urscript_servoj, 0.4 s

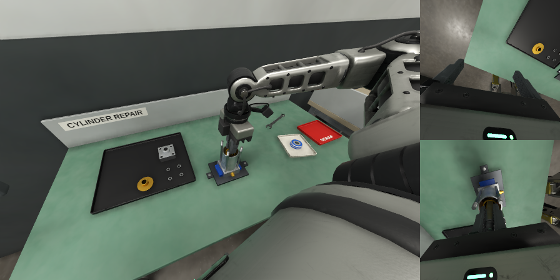R joints 113 71 -119 130 -89 80 -21, 330 -272 133, 0 0 -100, -98 22 0, 15. L joints -31 133 36 112 123 -74 42, 395 257 253, 0 0 -100, 0 -100 0, 110. Torso joints 451. Base. Head -33 45. Camera 108 -44 477, 59 -39 -71, -54 -84 0
servoj([1.9729, 1.2422, -2.0712, 2.2629, -1.5457, 1.3990, -0.3662]) # right
rq_move(220) # right
servoj([-0.5466, 2.3260, 0.6264, 1.9469, 2.1456, -1.2995, 0.7286]) # left
rq_move(0) # left
set_torso([0.451])
set_base([0.000, 0.000, 0.0000])
set_head([-0.5753, 0.7838])

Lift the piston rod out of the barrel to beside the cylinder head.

servoj([2.0237, 1.2455, -2.0525, 2.2663, -1.4933, 1.4422, -0.3709]) # right
rq_move(254) # right
servoj([-0.5461, 2.3232, 0.6245, 1.9503, 2.1430, -1.2974, 0.7296]) # left
set_torso([0.452])
set_base([0.000, 0.000, 0.0001])
set_head([-0.5735, 0.7837])
